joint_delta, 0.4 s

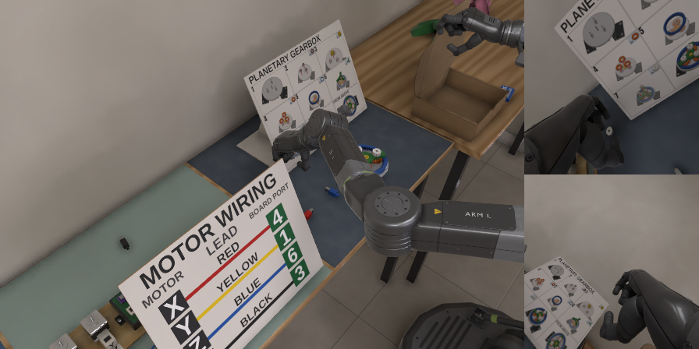R joints 78 68 -68 131 19 -47 65, 516 -194 344, 72 16 -67, 62 28 73, 20, tips 17 23 107, 17 71 108, 7 44 74, -10 41 66, -21 39 59. L joints 80 30 -84 66 55 -57 46, 670 198 92, 0 0 -100, -100 -2 0, 22, tips 17 -21 106, 17 -73 107, 7 -44 74, -10 -40 66, -22 -39 59. Torso joints 295. Base. Camera 133 899 958, 47 -51 -72, -74 -67 0

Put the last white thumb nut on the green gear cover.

R500500500500500500500501t500500500i500500500m500500500r500500500l501500499 L484446504361446485603501t500500500i500500500m500500499r500500500l500500500 B500500500
